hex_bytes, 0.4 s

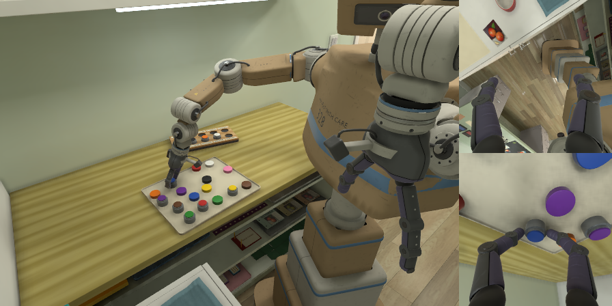R -235 632 843, -33 94 10, -27 1 -96, 38, tips 0 -27 146, 0 27 147. L 193 291 290, 0 100 0, -17 0 98, 126, tips 0 75 146, 0 -74 147. Base. Camera 661, -2 52 85, 100 3 0

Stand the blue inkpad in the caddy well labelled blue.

7D9806797800800800DB78008907D18007207AB800800800800800800000800800800800800800800800800
